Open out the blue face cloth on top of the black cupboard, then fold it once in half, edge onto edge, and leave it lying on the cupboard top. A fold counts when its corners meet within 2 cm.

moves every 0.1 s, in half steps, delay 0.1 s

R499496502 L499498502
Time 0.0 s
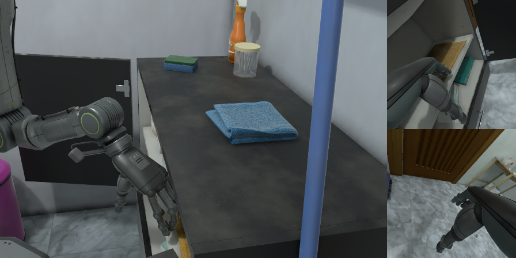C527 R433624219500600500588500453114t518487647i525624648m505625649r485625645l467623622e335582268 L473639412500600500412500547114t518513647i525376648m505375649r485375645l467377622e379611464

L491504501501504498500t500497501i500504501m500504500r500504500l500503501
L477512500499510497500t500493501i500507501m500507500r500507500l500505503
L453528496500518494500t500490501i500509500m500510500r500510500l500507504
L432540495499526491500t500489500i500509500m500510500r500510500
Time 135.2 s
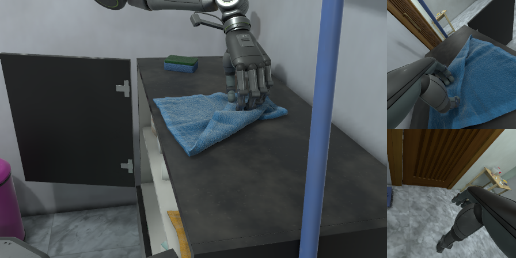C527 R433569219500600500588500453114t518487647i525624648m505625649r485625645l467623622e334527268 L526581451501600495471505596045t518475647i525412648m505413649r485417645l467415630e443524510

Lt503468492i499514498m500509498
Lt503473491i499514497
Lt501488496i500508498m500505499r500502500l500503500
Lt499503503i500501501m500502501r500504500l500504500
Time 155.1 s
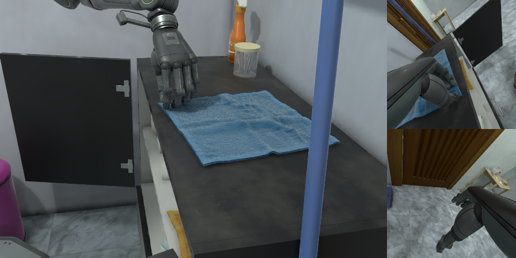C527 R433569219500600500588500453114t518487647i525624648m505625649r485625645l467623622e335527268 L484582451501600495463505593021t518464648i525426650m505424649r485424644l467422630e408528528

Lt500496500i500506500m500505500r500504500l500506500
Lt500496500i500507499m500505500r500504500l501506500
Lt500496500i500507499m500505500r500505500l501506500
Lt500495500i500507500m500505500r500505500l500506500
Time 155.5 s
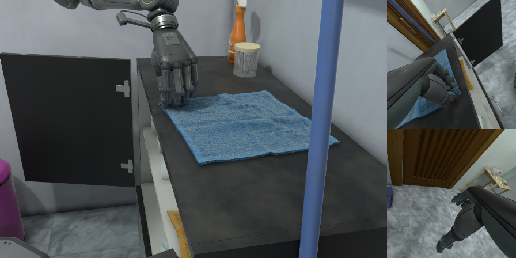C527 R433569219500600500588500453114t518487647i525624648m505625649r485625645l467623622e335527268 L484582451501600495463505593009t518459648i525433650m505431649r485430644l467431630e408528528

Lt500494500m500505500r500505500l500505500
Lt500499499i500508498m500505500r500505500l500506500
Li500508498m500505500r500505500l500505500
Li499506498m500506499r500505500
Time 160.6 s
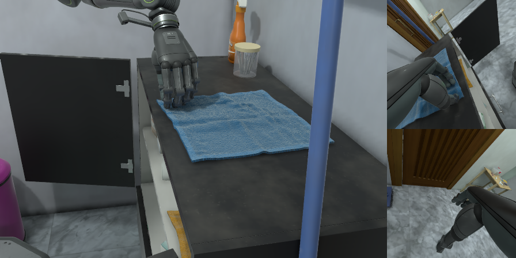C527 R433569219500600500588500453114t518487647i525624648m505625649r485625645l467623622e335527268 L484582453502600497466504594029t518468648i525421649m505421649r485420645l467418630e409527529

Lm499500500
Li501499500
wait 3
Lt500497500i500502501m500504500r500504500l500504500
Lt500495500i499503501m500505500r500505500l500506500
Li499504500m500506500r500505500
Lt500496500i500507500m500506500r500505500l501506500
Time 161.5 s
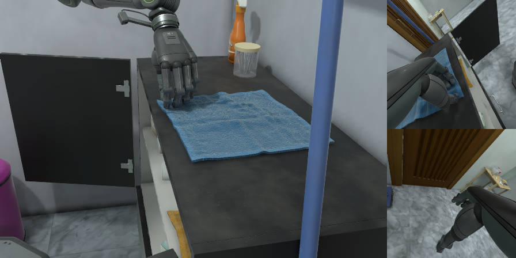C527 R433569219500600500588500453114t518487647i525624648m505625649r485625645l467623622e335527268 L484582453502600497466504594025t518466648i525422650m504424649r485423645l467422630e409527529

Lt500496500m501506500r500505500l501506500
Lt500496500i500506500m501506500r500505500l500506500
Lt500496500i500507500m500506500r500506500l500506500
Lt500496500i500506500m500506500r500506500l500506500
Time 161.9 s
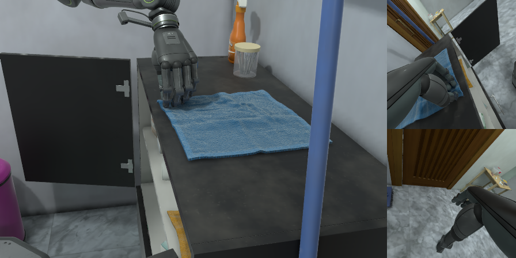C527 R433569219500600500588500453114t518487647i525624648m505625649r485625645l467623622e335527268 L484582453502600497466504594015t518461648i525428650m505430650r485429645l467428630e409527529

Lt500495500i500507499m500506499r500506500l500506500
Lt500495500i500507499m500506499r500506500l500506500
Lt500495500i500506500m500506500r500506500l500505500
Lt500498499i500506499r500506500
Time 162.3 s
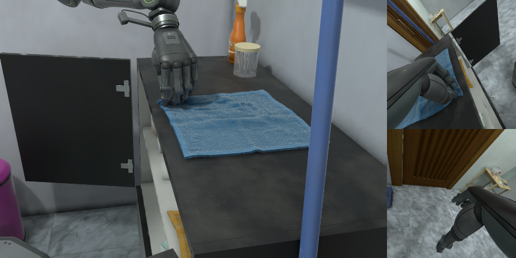C527 R433569219500600500588500453114t518487647i525624648m505625649r485625645l467623622e335527268 L484582453502600496466504594003t517457648i525436650m505437649r485437645l467437630e409527529

Lt501492498m500503498
Lt502479493i499511496m500506496
Lt504468488i498516493m501508495
Lt504465485i498518492m501509495
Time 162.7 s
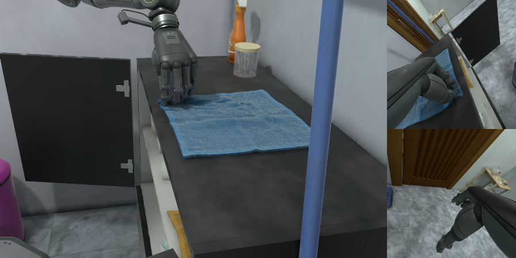C527 R433569219500600500588500453114t518487647i525624648m505625649r485625645l467623622e335527268 L484582453502600497466504594000t518456649i526438650m504440649r485443645l467440630e409527529

L497500501
L498494499
L499480497i493515493
L499466496i492514494
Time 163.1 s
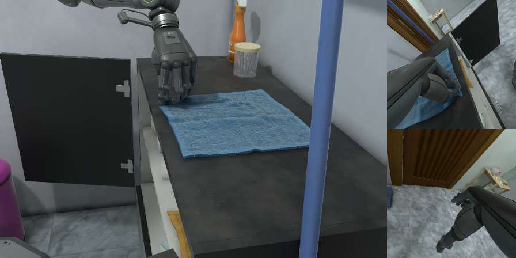C527 R433569219500600500588500453114t518487647i525624648m505625649r485625645l467623622e335527268 L484582453502600497466504594000t518454648i532441649m504439649r485443645l467440630e409527529

L499464496t504469486
Li494516493
L498490499
Li498518492
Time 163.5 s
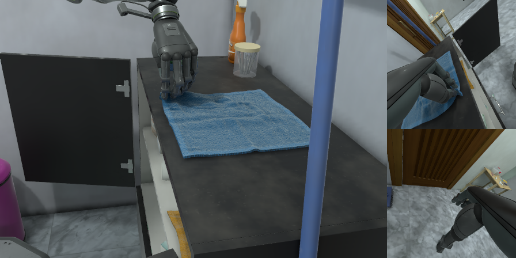C527 R433569219500600500588500453114t518487647i525624648m505625649r485625645l467623622e335527268 L484577452502600497466504594000t514453648i524439650m504438650r485443645l467440630e411525531

hold
hold
Li494516493
Li492515494m501511495
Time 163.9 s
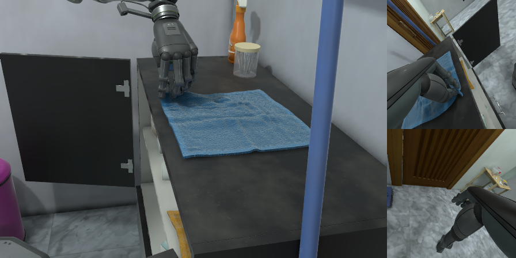C527 R433569219500600500588500453114t518487647i525624648m505625649r485625645l467623622e335527268 L484577452502600497466504594000t517452648i531441649m504438650r485443645l467440630e411525531

hold
L500492494t505469487i494516493m501511495
L504480482500502500500i497518492
L507466462m502512495
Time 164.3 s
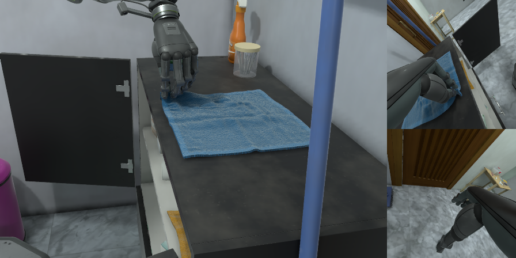C527 R433569219500600500588500453114t518487647i525624648m505625649r485625645l467623622e335527268 L484576452502600497466504594000t515452648i526439650m503438650r485443645l467440630e411525531

L512452441500504500500
L518454419500506500500t505469486m502513494
L522466402498506499500t505469486
L525486392498506499500
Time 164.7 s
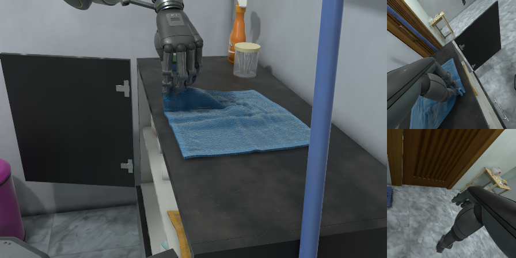C527 R433569219500600500588500453114t518487647i525624648m505625649r485625645l467623622e335527268 L487569441502600496468504595000t516452648i529439650m504438651r485443645l467440630e417528525

L525500386498506499500
L525508388498508499500i494519492
L523510394
L519510409500506500500
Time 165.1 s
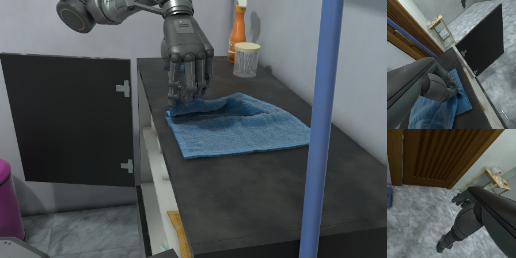C527 R433569219500600500588500453114t518487647i525624648m505625649r485625645l467623622e335527268 L492569421501600495472505596000t517452648i531441649m503439651r485443645l467440630e424539503

L516508431i491516493m502512494
L509504457
L503502480498502499500
hold
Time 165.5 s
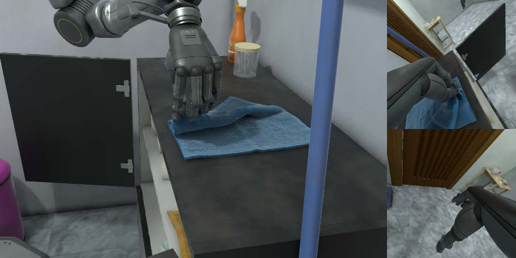C527 R433569219500600500588500453114t518487647i525624648m505625649r485625645l467623622e334527268 L494571410501600496474504596000t518452648i531441649m504440650r485443645l467440630e427544487

hold
L499498502
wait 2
L503508492
L503520484
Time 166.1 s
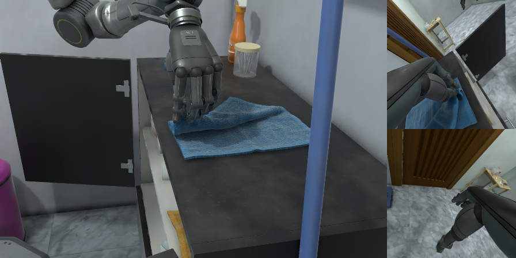C527 R433569219500600500588500453114t518487647i525624648m505625649r485625645l467623622e334527268 L494571409501600495475505597000t517452648i531441649m504440650r485443645l467440630e427544486

L506532472
L507536468
L507534468
L505528474
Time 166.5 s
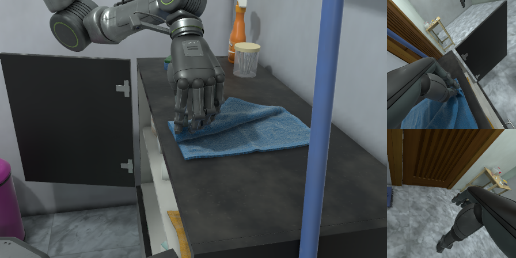C527 R433569219500600500588500453114t518487647i525624648m505625649r485625645l467623622e335527268 L496576405501600495475505597000t517452648i531441649m504440650r485443645l467440630e426546480

hold
L499506496
hold
hold
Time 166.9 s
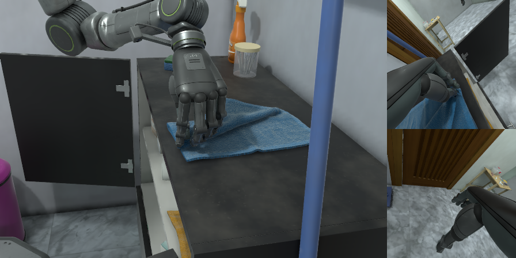C527 R433569219500600500588500453114t518487647i525624648m505625649r485625645l467623622e334527268 L496579401501600495475505597000t517452648i531441649m504440650r485443645l467440630e426547476

L499500502t504472488i493514494m502509495r500498500l500499500
Lt502486494i494503498m501501497r499492500l500494500
Lt501503499i495491500m500491498r500487500l500489500
Lt502510500i497487500m500490498r501490500l500486500
Lt504511501i498493497m501490499r500491500l500492500
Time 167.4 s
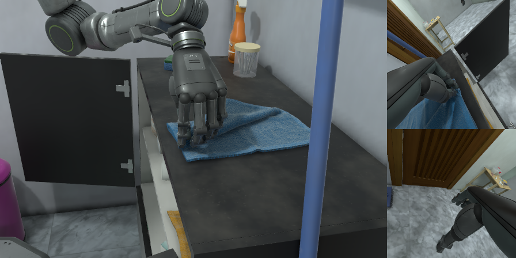C527 R433569219500600500588500453114t518487647i525624648m505625649r485625645l467623622e334527268 L496580401501600495475505597000t515452647i527438650m504435650r485436645l467434630e425547476

Lt503510501i498490498l500495500
Lt501507501i499495501m500498501
Li500497501
L502498494i501501501
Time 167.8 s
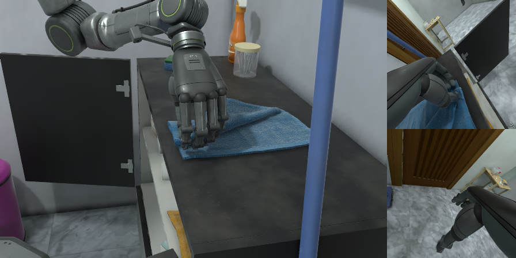C527 R433569219500600500588500453114t518487647i525624648m505625649r485625645l467623622e334527268 L496580401501600495475505597020t519464648i524426648m505426649r485427645l467425630e425547476

L505498480t500501500m500501500
L507488473t500505500i500496501m500496500r500495500l500495500
L509470474500498500500i500496500
L509448493500494500500t499504500
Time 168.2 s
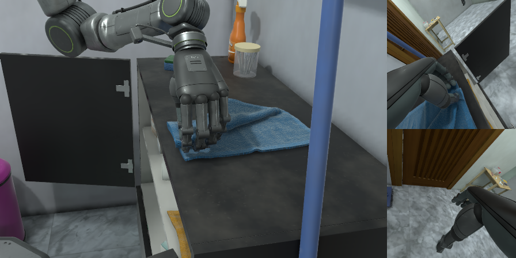C527 R433569219500600500588500453114t518487647i525624648m505625649r485625645l467623622e334527268 L497579399501600495475505597023t519467648i525426649m505426649r485426645l467423630e426547473

L506426519500490500500t499499500
L505426553500482500500t499497500
L506446585500472500500
L510472610500464500500
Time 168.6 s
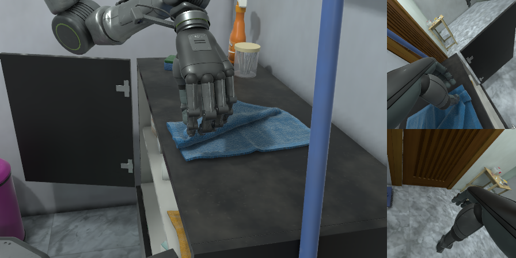C527 R433569219500600500588500453114t518487647i525624648m505625649r485625645l467623622e334527268 L499568400502600495469505595028t518469648i525423649m505422649r485422645l467420630e430545476

L512486621500462500500
L512494623500460500500
L512496621500460500500
L512498617500460500500
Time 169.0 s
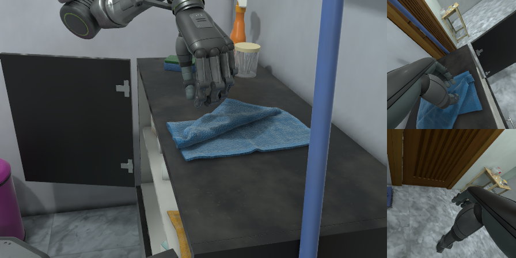C527 R433569219500600500588500453114t518487647i525624648m505625649r485625645l467623622e334527268 L501565420503600496449505586027t518467648i525423649m505422649r485422645l467420630e428540497

L512498610501462498500
L509500594501468498500
L506500572501476498500
L504500548500484500500
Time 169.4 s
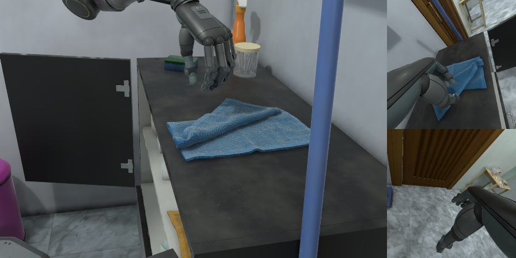C527 R433569219500600500588500453114t518487647i525624648m505625649r485625645l467623622e335527268 L503564439504600496431505572027t518467648i525423649m505422649r485422645l467420630e423532516

hold
hold
hold
L497498501
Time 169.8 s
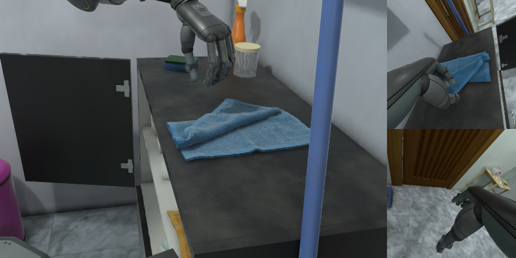C527 R433569219500600500588500453114t518487647i525624648m505625649r485625645l467623622e335527268 L504565445504600496426505567027t518467648i525423649m505422649r485422645l467420630e422528521

hold
L502500505500504500500i500499500m500499500r500499500l500499500
L511504510500510500500
L527510518500518500500
L541516527500526500500
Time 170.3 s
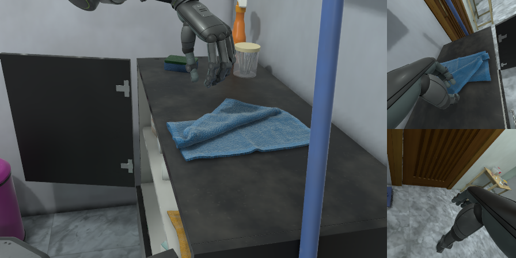C527 R433569219500600500588500453114t518487647i525624648m505625649r485625645l467623622e335527268 L505565445504600496427505569028t518467648i525422649m505422649r485421645l467419630e423528522

L551522535502534501500
L558524540502540501500
L560524540502542501500
L558522540500540500500
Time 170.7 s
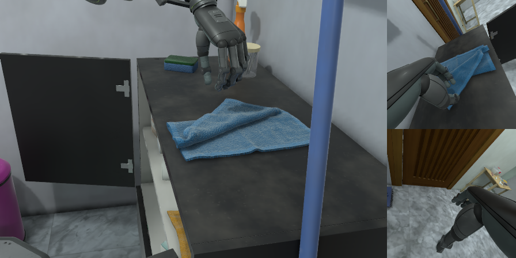C527 R433569219500600500588500453114t518487647i525624648m505625649r485625645l467623622e335527268 L513569451502600497442504581028t518467648i525422649m505421649r485421645l467419630e430523523

L550520533500534500500
L537514526500526500500
L524508517501518498500
hold
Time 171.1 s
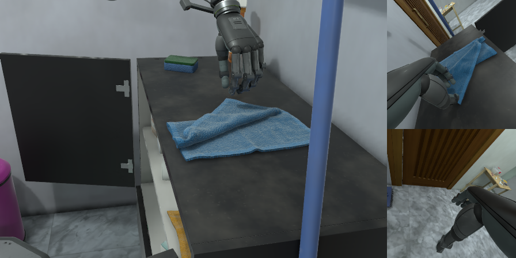C527 R433569219500600500588500453114t518487647i525624648m505625649r485625645l467623622e335527268 L521573456501600496459504591028t518467648i525422649m505421649r485421645l467419630e439520520

hold
hold
hold
L499512496500502500500
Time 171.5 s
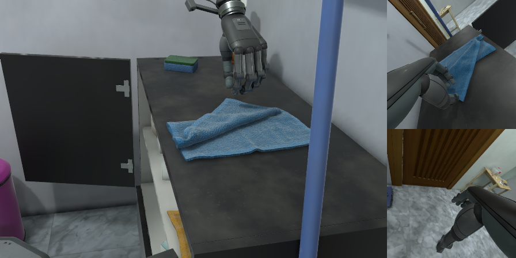C527 R433569219500600500588500453114t518487647i525624648m505625649r485625645l467623622e334527268 L524573458502600497464504593028t518467648i525422649m505421649r485421645l467419630e440519519

L501526492500506500500
L501534492502508501500
L500534494502508501500
L499530496
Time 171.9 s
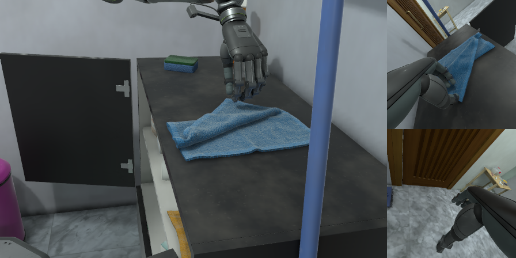C527 R433569219500600500588500453114t518487647i525624648m505625649r485625645l467623622e334527268 L524578457501600497468503595028t518467648i525422649m505421649r485421645l467419630e441521516

L499524497
L498516499
hold
hold
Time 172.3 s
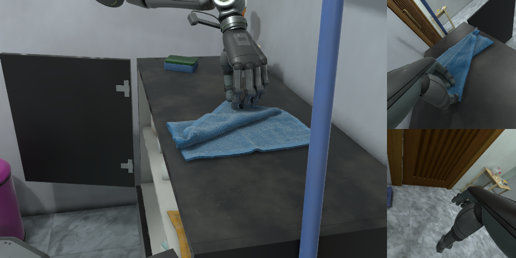C527 R433569219500600500588500453114t518487647i525624648m505625649r485625645l467623622e335527268 L524582456501600497469503595028t518467648i525422649m505421649r485421645l467419630e441523513

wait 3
Lt501500499m500500499
L497504501t500497499i500501500m500502499r500503500l500503500
Lt500495500i500505500m500505500r500506500l500506500
Lt500496500l500506500
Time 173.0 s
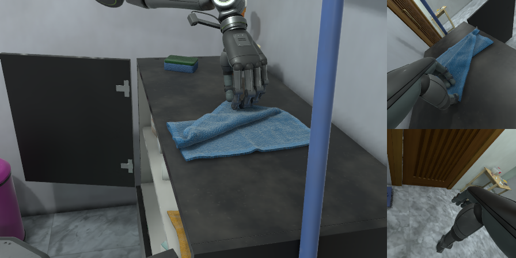C527 R433569219500600500588500453114t518487647i525624648m505625649r485625645l467623622e335527268 L524582456501600498469503595026t518466648i525422649m505423649r485423645l467420630e441523513

Lt500497500i500505500m500504500r500506500l501506500
Lt500496500i500505500m500505500r500506500l501506500
Li500505500m500505500r500506500l500506500
Lt500496500i500505500m500505500r500506500l500506499
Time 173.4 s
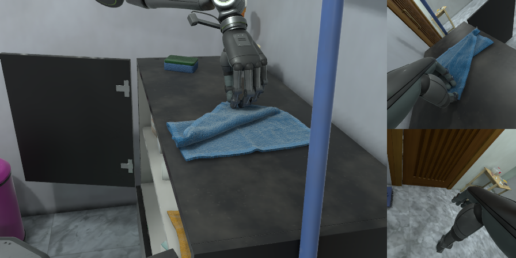C527 R433569219500600500588500453114t518487647i525624648m505625649r485625645l467623622e335527268 L524582456501600497469503595017t518462648i525428649m505428649r485429645l467428630e441523513

Lt500496500i500505500m500505500r500506500l500506499
Lt500496500i500506500m500505500r500506499l500506500
Lt500496500i500506500m500505500r500506499
Lt500495500i500506500m500505500r500506500l500505500
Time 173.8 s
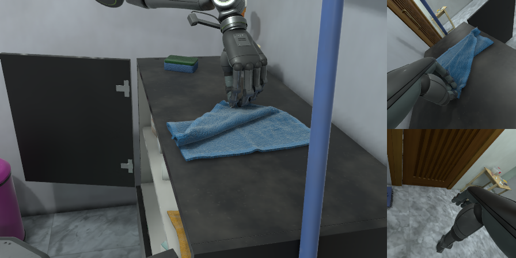C527 R433569219500600500588500453114t518487647i525624648m505625649r485625645l467623622e335527268 L524582456501600497469503595006t517458648i525434650m505434649r485437645l467435630e441523513

Lt500495500i500507499m500505500
Lt500494500m500506500
Lt500493500m500506500
Lt501496499m500502499
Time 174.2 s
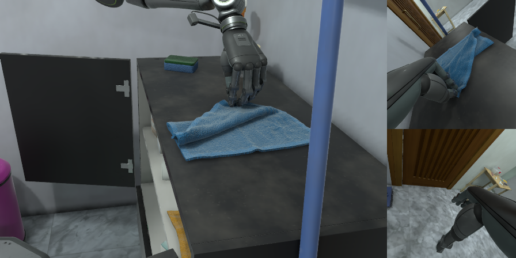C527 R433569219500600500588500453114t518487647i525624648m505625649r485625645l467623622e335527268 L524582456501600497469503595000t517455649i525441649m505439650r485443645l467440630e441523513

Lt502484495i499508497m501506497
Lt503472489i498514494m501509495
Lt504466485i498517492m501511495
L497502501
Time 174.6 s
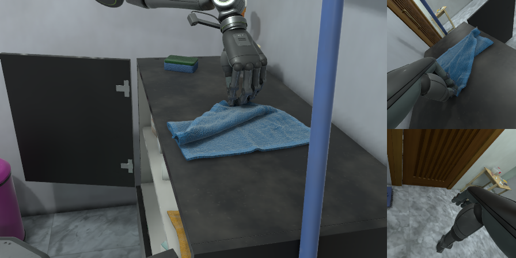C527 R433569219500600500588500453114t518487647i525624648m505625649r485625645l467623622e335527268 L524582456501600497469503595000t517451648i525442649m505441649r485443645l467440630e441523513

L499496502
L500488500
L501474496
L502464494
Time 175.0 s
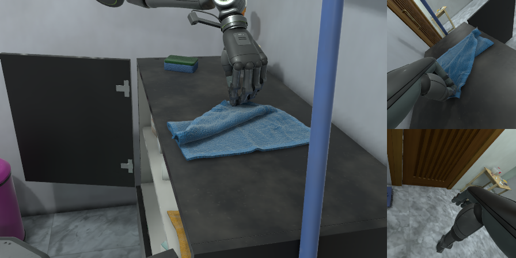C527 R433569219500600500588500453114t518487647i525624648m505625649r485625645l467623622e335527268 L524581456501600497469503595000t515449648i522440649m505442649r485443645l467440630e441523513

L501468496
hold
hold
L498498499t503501501i503500500m500497500r500496500l500496500
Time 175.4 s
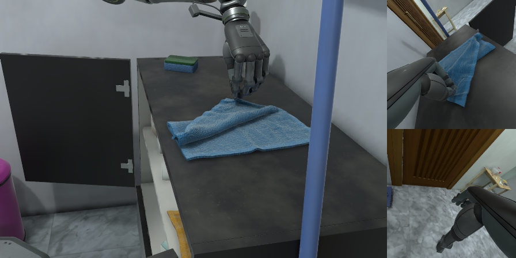C527 R433569219500600500588500453114t518487647i525624648m505625649r485625645l467623622e334527268 L525577455501600497469503595000t515449648i522440649m505442650r485443645l467440630e442521515

hold
Lt502501500
Lt502497499i500503499m500500499
Lt502494498i500504498m500501499
hold
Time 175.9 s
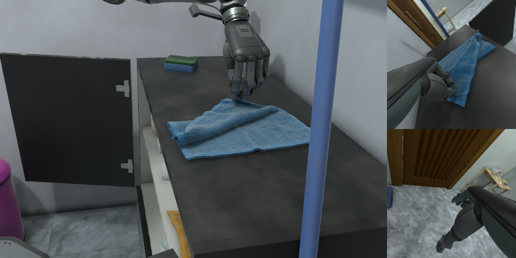C527 R433569219500600500588500453114t518487647i525624648m505625649r485625645l467623622e334527268 L525577455501600497469503595000t517450648i525438650m505439649r485439645l467436630e442521514

Lt501498499i500502499
Lt501498499
Lt501497499
Li499503499
Lt501496499
hold
Lt501497499
Li500502499
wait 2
Li500503499
